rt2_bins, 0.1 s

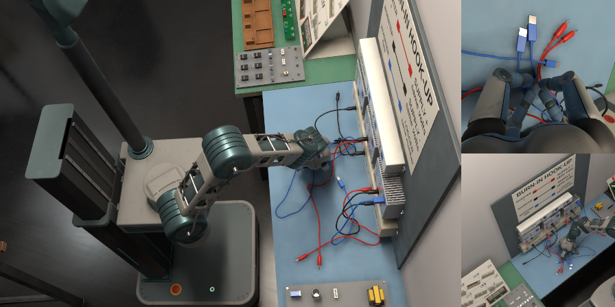R 504 130 41, 4 36 -93, 78 57 25, 22, tips 0 -27 156, 14 0 152, 0 14 152, -20 0 155. Base. Camera 469 -579 1377, -15 48 -87, 99 3 -16

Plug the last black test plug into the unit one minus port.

0 125 131 133 128 128 125 200 128 127 129 131 128 130 128 131 129 127 128 128 128 128 128
